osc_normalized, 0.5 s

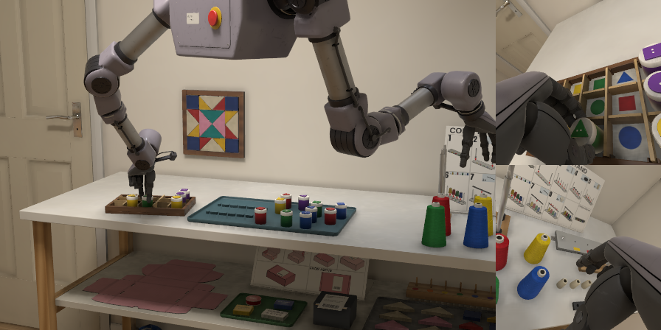R 576 -267 262, 0 0 -100, 100 0 0, 96, tips 15 -12 123, 26 105 124, 5 106 125, -16 106 122, -40 102 103. L 126 653 52, 0 0 -100, -27 -96 0, 31, tips 15 -23 124, 23 -70 125, 5 -68 125, -12 -42 56, -28 -40 51. Base. Camera -960 -1298 610, 60 78 -20, 79 -61 0

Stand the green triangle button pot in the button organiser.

[0.000, 0.000, 0.000, 0.000, 0.000, 0.000, -1.00, 0.000, 0.000, 0.000, 0.000, 0.000, 0.000, 0.000, 0.000, 0.000, 0.000, 0.000, 0.000, 0.000, 0.000, 0.000, 0.000, 0.000, 0.000, 0.000, 0.000, 0.000, 0.29, -0.007, 0.082, 0.014, 0.000, -0.044, 0.008, 0.000, -0.037, 0.009, 0.000, 0.000, 0.000, 0.000, 0.000, 0.000, 0.000, 0.000, 0.000]
